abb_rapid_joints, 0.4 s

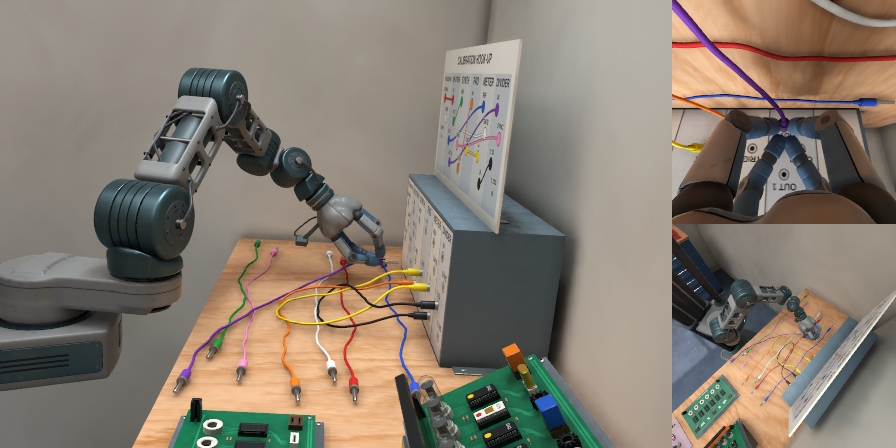R joints 28 -75 40 91 48 20 -4, 710 115 71, 68 -29 -67, 71 47 52, 11, tips 0 -19 156, 19 0 156, 0 12 153, -9 0 153. Torso joints 551. Base. Camera 87 -1054 447, 40 89 -23, 92 -39 6
MoveAbsJ [27.6,-74.8,39.9,91.1,48.0,19.8,-4.4], vmax, fine, tool0;
g_MoveTo 11.3;
Set_thumb [0.0,-18.5,156.1];
Set_index [18.5,0.0,156.4];
Set_middle [0.0,11.8,152.9];
Set_ring [-8.7,0.0,152.6];
Set_torso [550.6];
Set_base [0.0,0.0,0.0];

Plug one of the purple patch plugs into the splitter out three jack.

MoveAbsJ [27.6,-72.6,42.3,89.7,46.4,18.0,-4.8], vmax, fine, tool0;
g_MoveTo 0.0;
Set_thumb [0.0,-7.6,151.1];
Set_index [1.1,0.0,147.3];
Set_middle [0.0,3.1,148.1];
Set_ring [-1.0,0.0,148.0];
Set_base [0.1,0.0,0.0];
